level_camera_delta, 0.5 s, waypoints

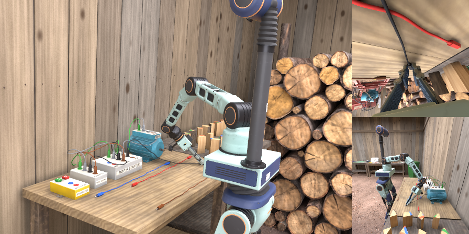R 181 621 1952, 70 71 11, -16 0 99, 13. Base. Camera 646, 1 19 98, 100 -6 0

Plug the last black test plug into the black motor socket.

R500477500500502502494 B500500500
